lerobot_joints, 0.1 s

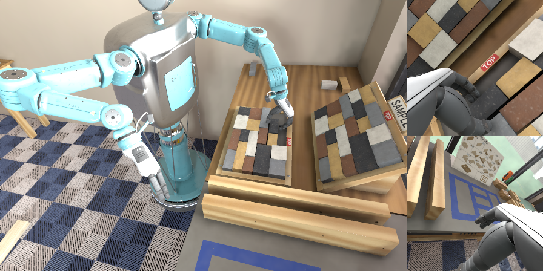R joints 58 111 -60 133 59 -53 66, 380 -475 164, 0 0 -100, 91 -42 0, 96, tips 15 -12 123, 21 106 124, 4 106 125. L joints 87 17 -91 72 67 -78 73, 567 76 36, -39 -10 -92, -89 -22 40, 47, tips 15 -15 124, 21 -77 125, 4 -77 126. Torso joints 261. Base. Camera 763 -730 715, -44 60 -67, 85 51 -10
{"right_j1.pos": 57.8, "right_j2.pos": 111.4, "right_j3.pos": -59.8, "right_j4.pos": 133.1, "right_j5.pos": 58.7, "right_j6.pos": -53.4, "right_j7.pos": 66.4, "right_grip.pos": 100, "right_thumb_x.pos": 15.0, "right_thumb_y.pos": -12.0, "right_thumb_z.pos": 123.1, "right_index_x.pos": 21.2, "right_index_y.pos": 105.6, "right_index_z.pos": 124.3, "right_middle_x.pos": 4.0, "right_middle_y.pos": 106.3, "right_middle_z.pos": 125.3, "left_j1.pos": 86.9, "left_j2.pos": 16.5, "left_j3.pos": -91.1, "left_j4.pos": 71.9, "left_j5.pos": 66.8, "left_j6.pos": -77.5, "left_j7.pos": 72.7, "left_grip.pos": 49, "left_thumb_x.pos": 14.8, "left_thumb_y.pos": -14.6, "left_thumb_z.pos": 124.2, "left_index_x.pos": 21.2, "left_index_y.pos": -76.9, "left_index_z.pos": 125.4, "left_middle_x.pos": 4.2, "left_middle_y.pos": -77.2, "left_middle_z.pos": 125.6, "t1.pos": 260.6, "forward.pos": 0.0, "left.pos": 0.0, "turn_left.pos": 0.0}

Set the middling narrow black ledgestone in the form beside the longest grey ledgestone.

{"right_j1.pos": 57.8, "right_j2.pos": 111.4, "right_j3.pos": -59.8, "right_j4.pos": 133.0, "right_j5.pos": 58.7, "right_j6.pos": -53.4, "right_j7.pos": 66.4, "right_grip.pos": 100, "right_thumb_x.pos": 15.0, "right_thumb_y.pos": -12.0, "right_thumb_z.pos": 123.1, "right_index_x.pos": 21.2, "right_index_y.pos": 105.6, "right_index_z.pos": 124.3, "right_middle_x.pos": 4.0, "right_middle_y.pos": 106.3, "right_middle_z.pos": 125.3, "left_j1.pos": 86.9, "left_j2.pos": 17.0, "left_j3.pos": -91.1, "left_j4.pos": 73.9, "left_j5.pos": 66.5, "left_j6.pos": -78.0, "left_j7.pos": 74.1, "left_grip.pos": 48, "left_thumb_x.pos": 14.7, "left_thumb_y.pos": -16.3, "left_thumb_z.pos": 124.1, "left_index_x.pos": 20.7, "left_index_y.pos": -76.9, "left_index_z.pos": 125.5, "left_middle_x.pos": 4.2, "left_middle_y.pos": -77.3, "left_middle_z.pos": 125.6, "t1.pos": 260.6, "forward.pos": 0.1, "left.pos": 0.1, "turn_left.pos": 0.0}
